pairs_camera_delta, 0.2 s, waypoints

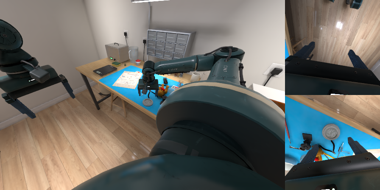R 36 -5 633, 2 58 81, -100 -3 4, 96. L -315 31 336, 0 76 65, -63 50 -59, 110. Camera 1251, 0 -76 -65

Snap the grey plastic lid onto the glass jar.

R: position x=+0 y=+1 z=+3 rotation rx=+0.5 ry=+0.8 rz=+0.6
